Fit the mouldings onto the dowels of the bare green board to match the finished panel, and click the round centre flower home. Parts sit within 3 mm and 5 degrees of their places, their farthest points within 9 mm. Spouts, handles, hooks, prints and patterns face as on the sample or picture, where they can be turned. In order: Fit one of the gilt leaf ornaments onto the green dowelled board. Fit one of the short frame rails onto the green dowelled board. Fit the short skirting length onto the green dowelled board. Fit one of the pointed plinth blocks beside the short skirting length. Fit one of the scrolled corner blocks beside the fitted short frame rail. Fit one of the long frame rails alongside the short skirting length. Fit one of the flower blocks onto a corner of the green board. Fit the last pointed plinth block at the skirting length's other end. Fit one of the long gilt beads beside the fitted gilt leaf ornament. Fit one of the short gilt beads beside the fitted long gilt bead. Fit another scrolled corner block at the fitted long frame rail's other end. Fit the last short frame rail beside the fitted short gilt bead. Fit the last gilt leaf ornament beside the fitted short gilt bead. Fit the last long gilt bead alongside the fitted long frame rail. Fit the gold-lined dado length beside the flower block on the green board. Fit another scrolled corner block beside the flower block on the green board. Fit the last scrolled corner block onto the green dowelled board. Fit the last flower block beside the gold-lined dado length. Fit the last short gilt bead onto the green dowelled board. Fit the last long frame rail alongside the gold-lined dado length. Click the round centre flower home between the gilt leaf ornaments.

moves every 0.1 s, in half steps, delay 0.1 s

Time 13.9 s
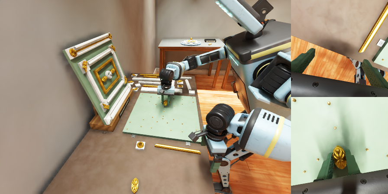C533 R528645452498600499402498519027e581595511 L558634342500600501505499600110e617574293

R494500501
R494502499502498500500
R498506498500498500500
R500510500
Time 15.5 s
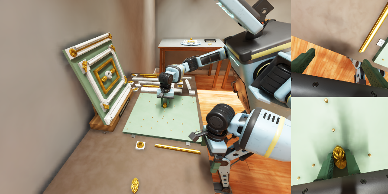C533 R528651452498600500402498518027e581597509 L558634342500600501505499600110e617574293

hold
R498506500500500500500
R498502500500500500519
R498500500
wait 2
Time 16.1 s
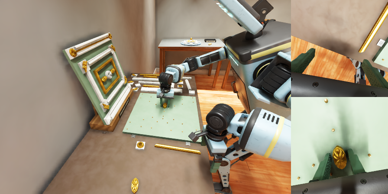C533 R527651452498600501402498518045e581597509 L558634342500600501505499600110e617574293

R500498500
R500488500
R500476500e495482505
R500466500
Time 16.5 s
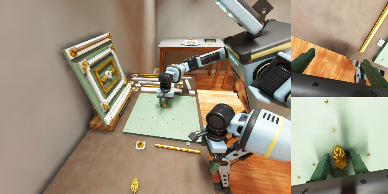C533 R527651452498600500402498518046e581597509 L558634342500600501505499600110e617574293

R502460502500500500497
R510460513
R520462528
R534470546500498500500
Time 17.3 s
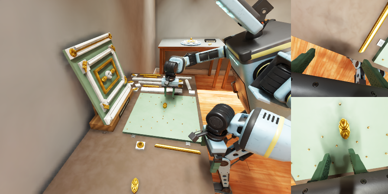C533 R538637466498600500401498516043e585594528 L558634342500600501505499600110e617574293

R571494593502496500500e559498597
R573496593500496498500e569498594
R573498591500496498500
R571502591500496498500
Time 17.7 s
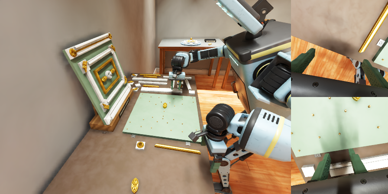C533 R553635486498600500401498513043e598594549 L558634342500600501505499600110e617574293

R571504591500496498500
R571504593500496498500
R571506593502496500500
R571508591502496500500
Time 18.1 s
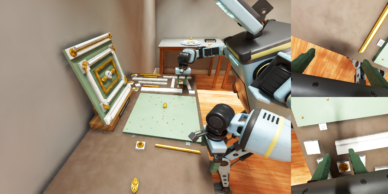C533 R568635506498600500401498510043e618592566 L558634342500600501505499600110e617574293

R568510590500496498500
R561516581500496498500
R553526568
R539534551500498500500
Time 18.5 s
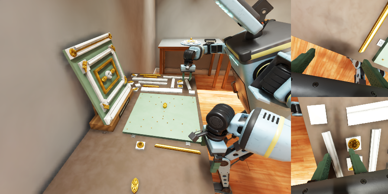C533 R583638525499600500400499507043e641586577 L558634342500600501505499600110e617574293

R527540535
R513542519
R503540506
R500526498
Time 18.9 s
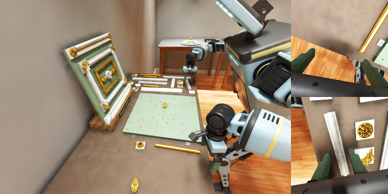C533 R589646534499600500400499506043e652584579 L558634342500600501505499600110e617574293

hold
R500500500
hold
hold
R502504500
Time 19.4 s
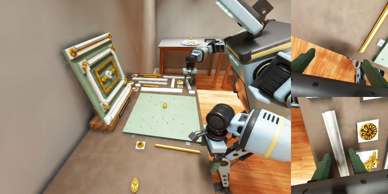C533 R589649533499600500400499506043e652585579 L558634342500600501505499600110e617574293

R504508499
R502510500
R500510500e496496501
R500510500
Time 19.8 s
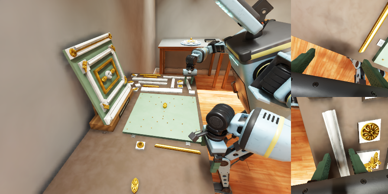C533 R589651533499600500400499506043e652585579 L558634342500600501505499600110e617574293

R500510502
R502510500
R500510500
R500510500
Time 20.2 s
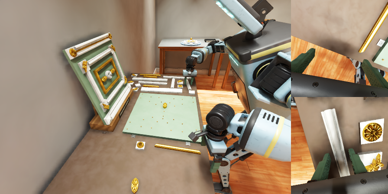C533 R590653533499600500400499506043e652585579 L558634342500600501505499600110e617574293

R500510500
hold
hold
hold
R500500500500500500472
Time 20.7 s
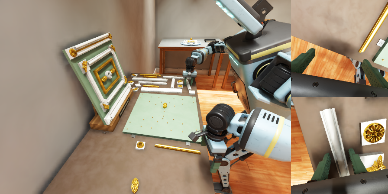C533 R590655533499600500400499506043e652586579 L558634342500600501505499600110e617574293

hold
hold
hold
hold
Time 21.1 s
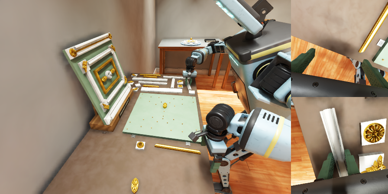C533 R590655533499600500400499506025e652586579 L558634342500600501505499600110e617574293

hold
R500492500
R500478500
R500462500
R500450500
R493448493500496500500
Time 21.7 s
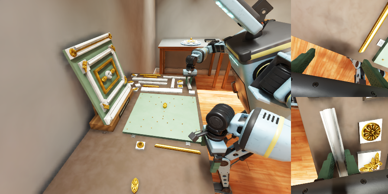C533 R590652533499600500400499506025e652584579 L558634342500600501505499600110e617575293

R481450482500486500500
R466460468500476498500
R449470452500464500500
R435478436500454500500
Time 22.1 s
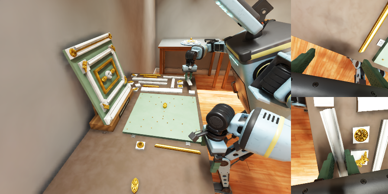C533 R587641531499600500400499499025e647584579 L558634342500600501505499600110e617574293

R423484425500446500500
R417490420500440500500e384520451
R414494419500438500500e387510442
R414498417500438502500
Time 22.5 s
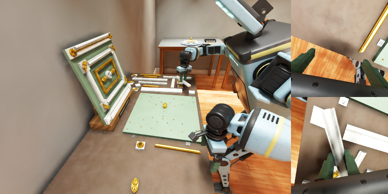C533 R570636514499600500409499458025e624590570 L558634342500600500505500600110e617574293

R414502417500438502500
R414504419500438500500
R414506419500438500500
R421510424498442502500
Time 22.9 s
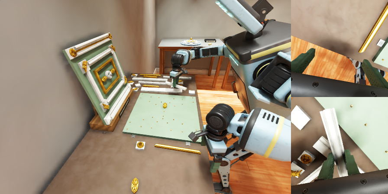C533 R554636498499600501434500425025e602591555 L558634342500600500505500600110e617574293

R430516433498450502500
R444522447500460502500
R459526463500470502500
R475528479498482502500
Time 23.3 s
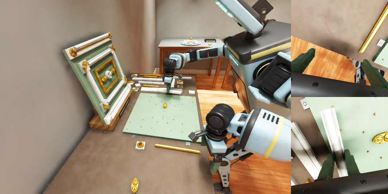C533 R537639481499600501473501404025e589590538 L558634342500600500505500600110e617574293

R491528491
R500522500500500500500
hold
R500502500
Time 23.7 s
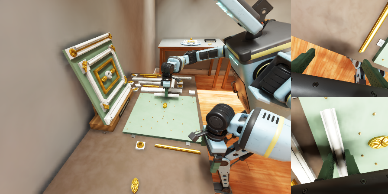C533 R533645478498600501481501402025e588592535 L558634342500600501505499600110e617574293

hold
hold
R500502500
R500506500
R500510500
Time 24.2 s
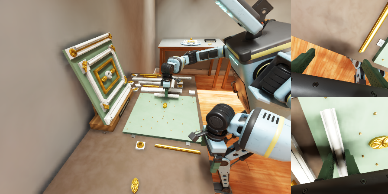C533 R533645478498600501480501402025e588593534 L558634342500600501505499600110e617574293

R500512500
R500512500
R500510500
R500510500
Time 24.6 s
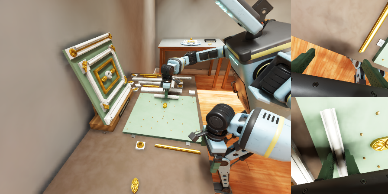C533 R533648478498600501480501402025e588594534 L558634342500600501505499600110e617574293

R500508500
R500508500
R500508500
R500510500
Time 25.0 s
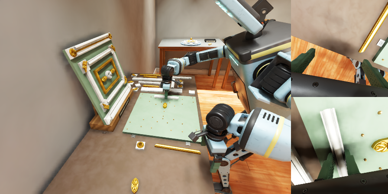C533 R533649478498600501480501402025e588595534 L558634342500600501505499600110e617574293

R500516500
R500518500
hold
hold
R500506500
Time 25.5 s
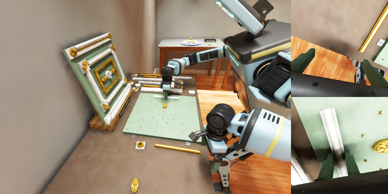C533 R533650478498600501480501402025e588595534 L558634342500600501505499600110e617574293

R500502500500500500519
R500500500
hold
hold
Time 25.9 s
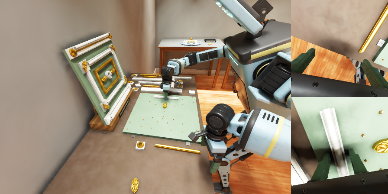C533 R533651478498600501480500402044e588595534 L558634342500600501505499600110e617574293

R500498500
R500490500
R500478500e494482503
R500466500
R499460504500500500519
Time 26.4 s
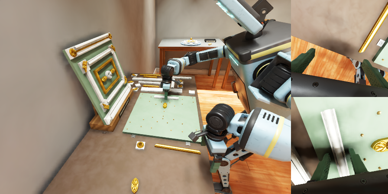C533 R533648478498600501480501402044e588594534 L558634342500600501505499600110e617574293

R495460521
R492462543500498500500
R488472574500496500500
R483482599500496500500
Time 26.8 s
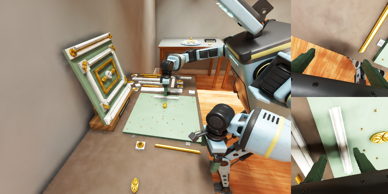C533 R532641481498600501481501402063e588589538 L558634342500600501505499600110e617574293

R482500609500496498500
R482516605500496498500
R485532585500496500500
R490540558
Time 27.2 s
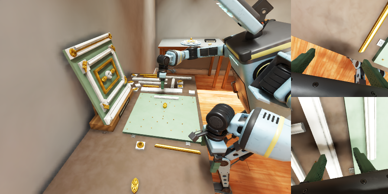C533 R529638502499600501484501401063e594587547 L558634342500600501505499600110e617574293

R496542529
R499538508
R500524500
hold
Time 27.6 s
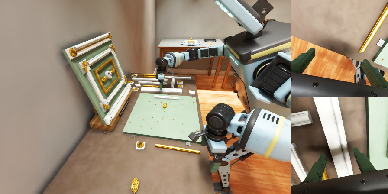C533 R527647513499600501485501401063e596591549 L558634342500600501505499600110e617574293

hold
hold
R500504500
R500508500
R500510498
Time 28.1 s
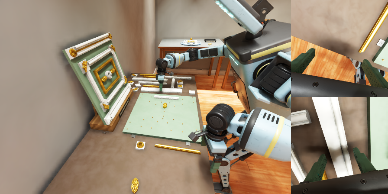C533 R526649513499600501485501401063e596591548 L558634342500600501505499600110e617574293

R500510498
R500510500
R500510500
R500512500
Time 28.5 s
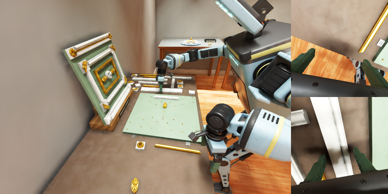C533 R526651513499600501485501401063e596592548 L558634342500600501505499600110e617574293

R500512498
R500510500e498498500
R500510500e498496500
R500508500
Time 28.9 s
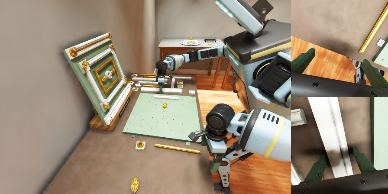C533 R526654513499600501485501401063e596593548 L558634342500600501505499600110e617574293

hold
hold
hold
R500500500500500500471
hold
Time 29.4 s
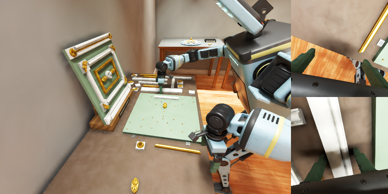C533 R526655513499600501485501401063e596593548 L558634342500600501505499600110e617574293

hold
hold
R500498500
R500486500
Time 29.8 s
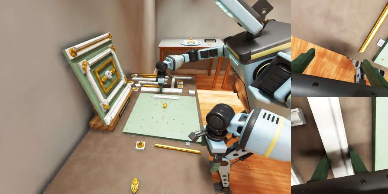C533 R526655513499600501485501401044e596593548 L558634342500600501505499600110e617574293

R500470500
R500454500
R502444498
R508444485500508500500
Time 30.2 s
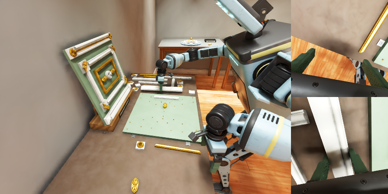C533 R527649513499600501485501401044e596590549 L558634342500600501505499600110e617574293

R518452467500518500500
R529464446500530500500
R539470426500540500500
R548480407500548498500
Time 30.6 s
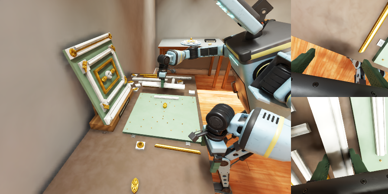C533 R530639506498600501472501404044e596588549 L558634342500600501505499600110e617574293

R555486396500556498500
R558490389500560500500
R558494389500560500500
R558496389500560500500e471510449
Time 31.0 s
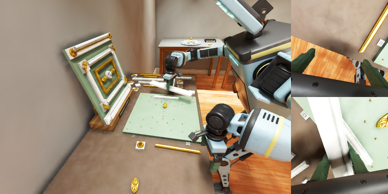C533 R542636484498600501436500423044e592591543 L558634342500600501505499600110e617574293

R558498389498560500500e469496446
R558500387498560500500e466492440
R558504387498560498500e464492430
R558506389500560498500e471506421
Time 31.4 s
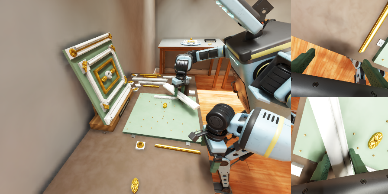C533 R555635460498600501409498459044e586592531 L558634342500600500505499600110e617574293

R556506392500558500500e475504417
R552514402498554500500e480500422
R543518418498546500500e487508431
R532522439498534500500e497518446
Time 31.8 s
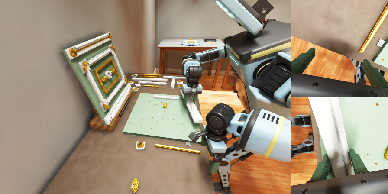C533 R568638438498600501400498500044e580592514 L558635342500600501505499600110e617574293

R523526459500522500500
R511526478500512500500
R503526494
R500516500
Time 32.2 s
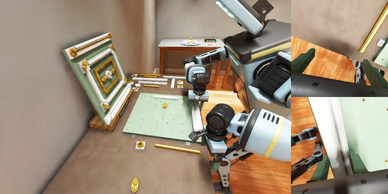C533 R573643428498600500402498519044e580596505 L558634342500600501505499600110e617574293

hold
hold
hold
R498498502
R499500506
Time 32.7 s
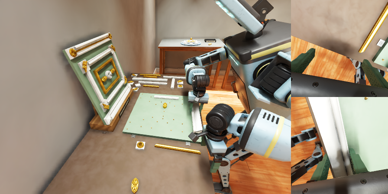C533 R573645428498600500402498519044e581597505 L558634342500600501505499600110e617574293

R501502506500502500500
R502506502
R500512500
R500510500
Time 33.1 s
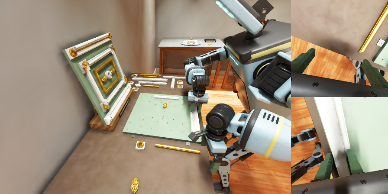C533 R573646428498600500402498520034e581598506 L558634342500600501505499600110e617574293

R500504500
hold
R500500500500500500518
R500498500
hold
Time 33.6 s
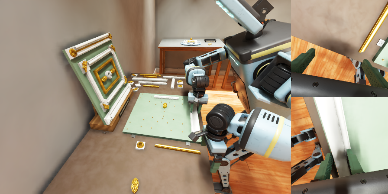C533 R573647428498600500402498520041e581598506 L558634342500600501505499600110e617574293

R500498500500500498500
R498498500499500494500
R496500501496500486500
R496500501495500480500
